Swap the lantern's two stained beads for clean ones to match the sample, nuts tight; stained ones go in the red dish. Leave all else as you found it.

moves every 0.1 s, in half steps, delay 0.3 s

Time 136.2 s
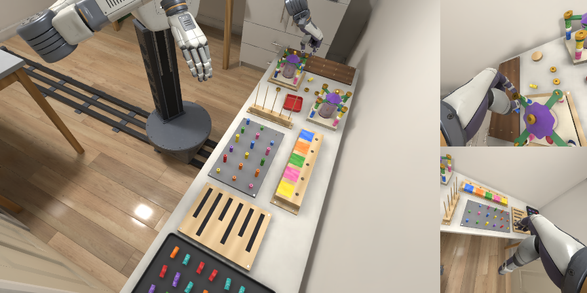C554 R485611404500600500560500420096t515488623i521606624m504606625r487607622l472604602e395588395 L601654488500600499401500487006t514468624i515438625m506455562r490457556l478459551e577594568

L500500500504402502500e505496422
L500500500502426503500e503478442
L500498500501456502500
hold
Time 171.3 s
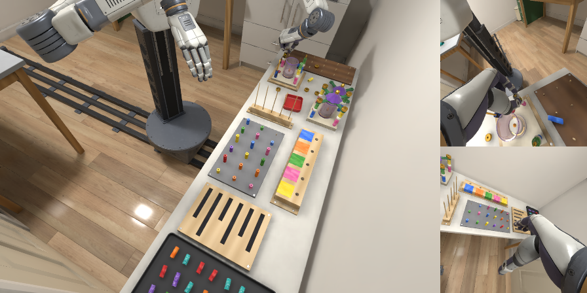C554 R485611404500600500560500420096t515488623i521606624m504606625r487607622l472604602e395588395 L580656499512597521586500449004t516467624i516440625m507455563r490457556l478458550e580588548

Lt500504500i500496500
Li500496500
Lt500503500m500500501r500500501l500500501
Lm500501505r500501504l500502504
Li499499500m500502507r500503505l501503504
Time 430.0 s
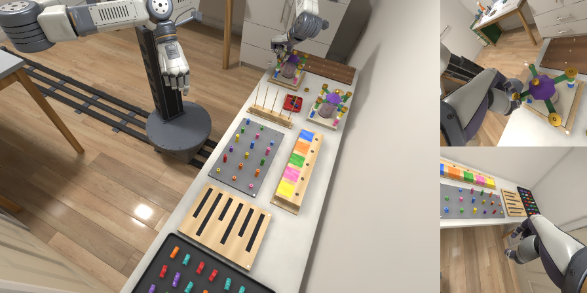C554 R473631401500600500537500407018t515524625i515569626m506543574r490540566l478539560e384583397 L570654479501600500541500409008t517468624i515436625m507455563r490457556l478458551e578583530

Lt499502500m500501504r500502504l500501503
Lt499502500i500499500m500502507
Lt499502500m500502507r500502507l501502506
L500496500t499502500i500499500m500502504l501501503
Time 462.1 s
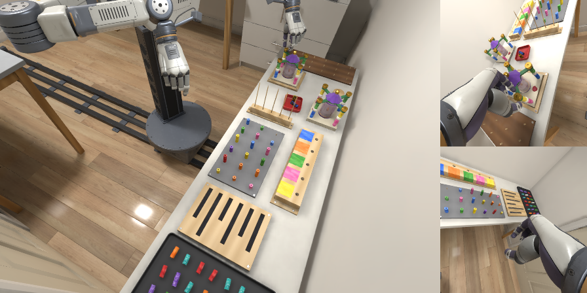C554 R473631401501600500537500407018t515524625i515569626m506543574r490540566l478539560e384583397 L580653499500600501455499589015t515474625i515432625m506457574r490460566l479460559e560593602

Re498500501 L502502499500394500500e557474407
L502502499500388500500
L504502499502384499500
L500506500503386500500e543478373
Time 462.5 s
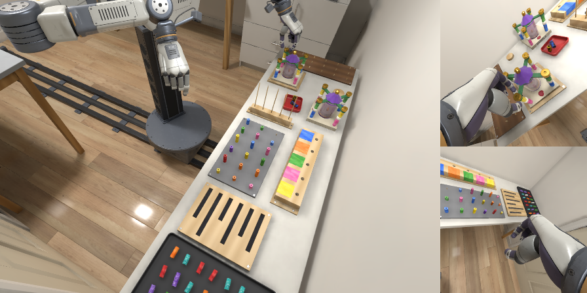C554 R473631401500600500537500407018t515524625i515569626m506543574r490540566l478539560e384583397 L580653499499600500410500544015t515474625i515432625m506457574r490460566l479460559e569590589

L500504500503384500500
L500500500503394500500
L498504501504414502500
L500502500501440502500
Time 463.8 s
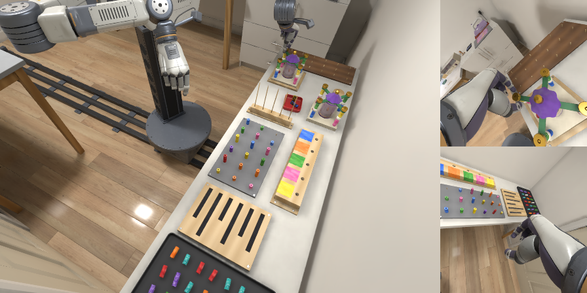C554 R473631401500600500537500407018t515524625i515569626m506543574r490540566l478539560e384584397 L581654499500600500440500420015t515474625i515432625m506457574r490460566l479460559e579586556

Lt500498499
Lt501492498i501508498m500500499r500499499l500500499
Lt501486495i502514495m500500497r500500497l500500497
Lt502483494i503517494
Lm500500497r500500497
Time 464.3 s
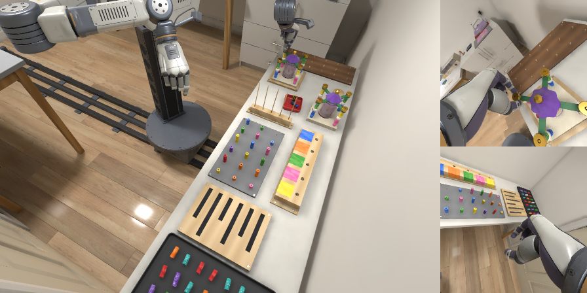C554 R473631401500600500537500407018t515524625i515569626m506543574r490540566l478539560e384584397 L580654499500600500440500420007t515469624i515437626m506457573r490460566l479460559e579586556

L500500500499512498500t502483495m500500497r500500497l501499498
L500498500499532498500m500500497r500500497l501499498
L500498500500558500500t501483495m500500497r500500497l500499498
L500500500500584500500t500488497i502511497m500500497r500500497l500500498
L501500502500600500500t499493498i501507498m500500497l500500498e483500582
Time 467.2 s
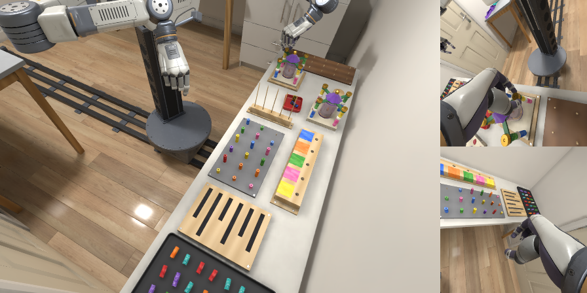C554 R473631401500600500537500407018t515524625i515569626m506543574r490540566l478539560e384583397 L581655499501600499600499500006t516468624i516438625m507455563r490457556l478458551e578586566

L498498497503586500500
L498498497503564500500
L499498498501534502500
L499498498500512500500t497484495r500499500
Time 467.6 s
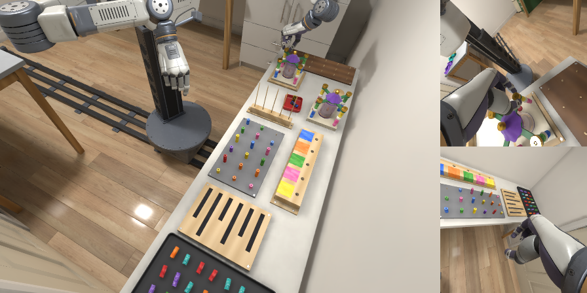C554 R473631401500600500537500407018t515524625i515569626m506543574r490540566l478539560e384583397 L581654499500600499574499433006t517468624i516438625m507455563r490457556l478458551e580584553

hold
hold
Lt497489497i501511497
Lt499498499i500503499
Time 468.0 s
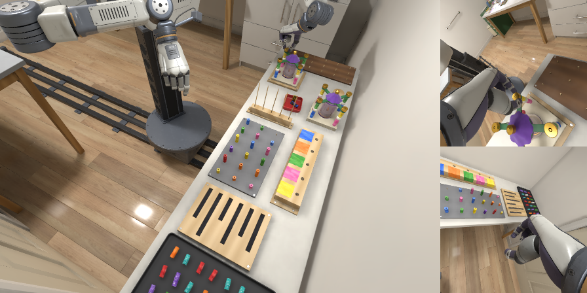C554 R473631401500600500537500407018t515524625i515569626m506543574r490540566l478539560e384583397 L581654499500600499558500418006t518468624i516438625m507455563r490457556l478458551e580583552

Lt500502500i500499500
Lt500504500i500497500
Lt499508500i500494500m500500501r500501501l500500501
Lt498520500i500479500m500501505r500501502l500502504
Lt498524500i500477500m500501506r500503504l500501503
Lt498518500m500500506r500502507l501502505
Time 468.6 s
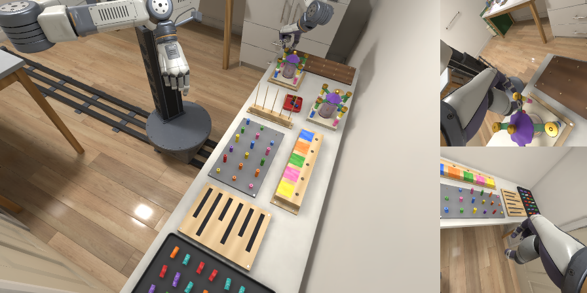C554 R473631401501600500537500407018t515524625i515569626m506543574r490540566l478539560e384583397 L580654499500600500558500418013t518472624i515434625m507455563r490457556l478458551e580583552

Lt499511500i500493500m500500506r500500504l501500503
Lm500501505r500500504l500500503
Ll500500502
Lt499503499m500500502r500500502
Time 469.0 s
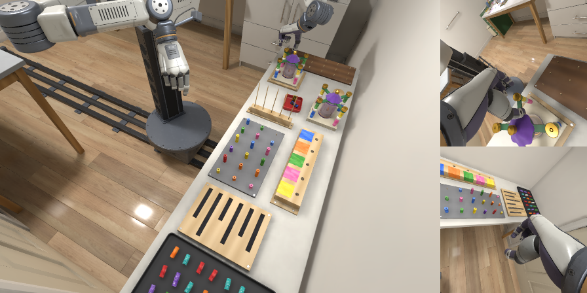C554 R473631401501600500537500407018t515524625i515569626m506543574r490540566l478539560e384583397 L580654499500600500558500418045t516494625i515411625m507456570r490459562l478460556e580583552

Lt498503499r500500502
L500498497l501500501
L500492497
L499480498
L498468501500498500500t497503500e498482504
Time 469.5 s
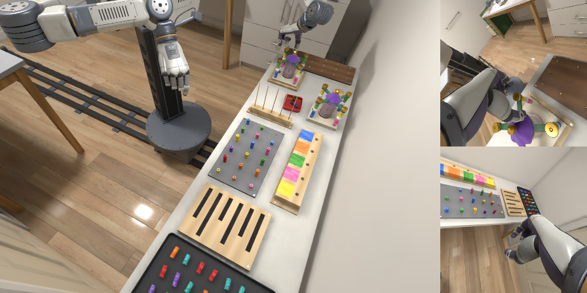C554 R473631401500600500537500407018t515524625i515569626m506543574r490540566l478539560e384583397 L581654499500600500558500419046t516495624i515411625m507456574r490459566l478460558e580583552

L497456502500496500500t499501500l500501501
L491446502500488500500t500499500
L484438502500470500500
L475436507501450502500
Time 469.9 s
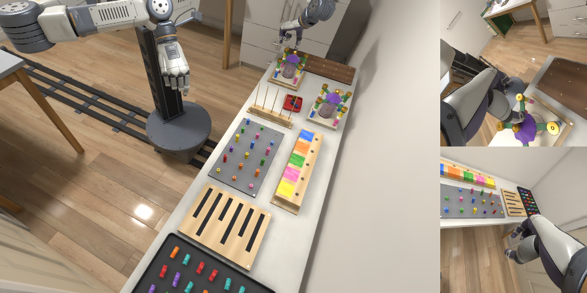C554 R473631401500600500537500407018t515524625i515569626m506543574r490540566l478539560e384583397 L580648499500600500559499419049t514498624i515411625m507456574r490459566l479461559e579580553

L463446508501430502500
L457458510500420500500e489496564
L459470509500426500500
L469482506500444503500
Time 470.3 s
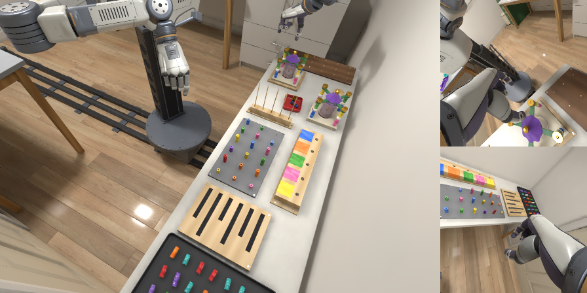C554 R473631401501600500537500407018t515524625i515569626m506543574r490540566l478539560e384583397 L575635500500600500582500443047t514496624i515411625m507456574r490460566l479461560e578579560

L482492504500466503500
L493496501500484500500
hold
hold
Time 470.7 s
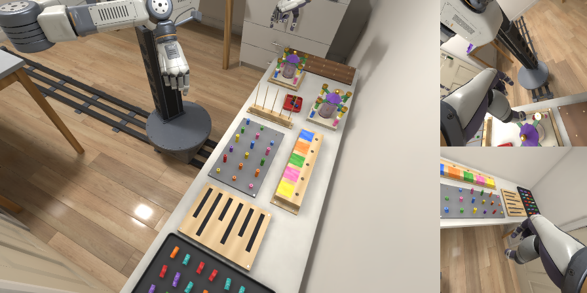C554 R473631401501600500537500407018t515524625i515569626m506543574r490540566l478539560e384583397 L568631501500600500598500481047t514496624i515411625m507456574r490460566l479461560e576580571

hold
hold
hold
hold
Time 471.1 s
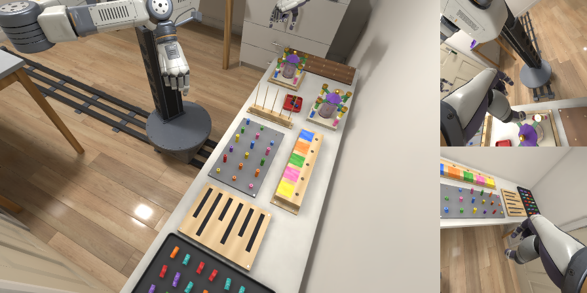C554 R473631401500600500537500407018t515524625i515569626m506543574r490540566l478539560e384583397 L568631501500600500599500484047t514496624i515411625m507456574r490460566l479461560e576580571

hold
hold
hold
hold
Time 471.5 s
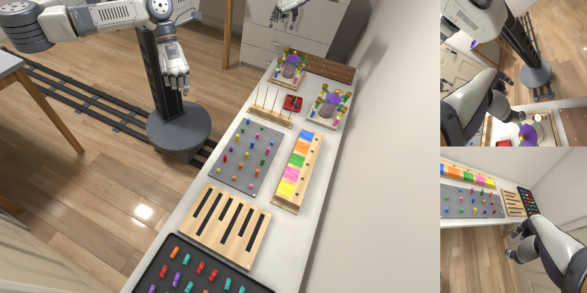C554 R473631401500600500537500407018t515524625i515569626m506543574r490540566l478539560e384583397 L568631501500600500599500484047t514496624i515411625m507456574r490460566l479461560e576580571

hold
hold
hold
hold
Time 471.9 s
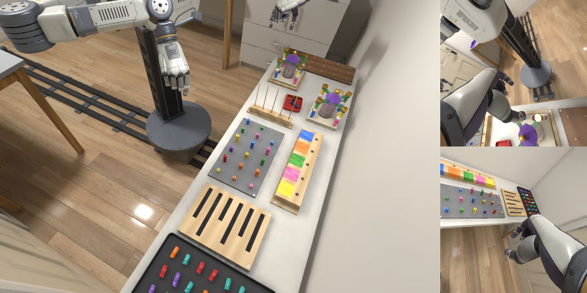C554 R473631401500600500537500407018t515524625i515569626m506543574r490540566l478539560e384583397 L568631501500600500599500483047t514496624i515411625m507456574r490460566l479461560e576580571

done
